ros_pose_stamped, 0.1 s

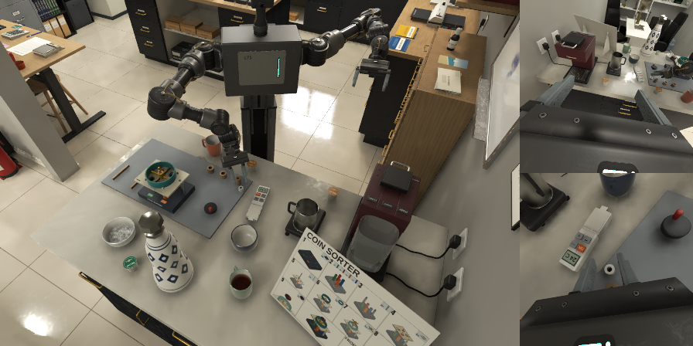R 575 -125 69, 68 20 -71, 28 -96 1, 38. L 339 432 362, 84 -41 -36, -46 -88 -8, 110. Base. Camera 1453 -108 1090, -67 5 -74, 8 100 0
right_pose: {position: {x: 0.5755, y: -0.1252, z: 0.0695}, orientation: {x: -0.915, y: -0.133, z: -0.378, w: 0.052}}
right_gripper: {position: 0.0384}
left_pose: {position: {x: 0.3388, y: 0.4323, z: 0.3615}, orientation: {x: 0.797, y: -0.219, z: 0.554, w: 0.103}}
left_gripper: {position: 0.1100}
base: {forward: 0.0000, left: 0.0000, turn_left: 0.000}

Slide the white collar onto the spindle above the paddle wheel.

right_pose: {position: {x: 0.5753, y: -0.1236, z: 0.0585}, orientation: {x: -0.914, y: -0.137, z: -0.378, w: 0.055}}
left_pose: {position: {x: 0.3384, y: 0.4320, z: 0.3614}, orientation: {x: 0.796, y: -0.219, z: 0.554, w: 0.103}}
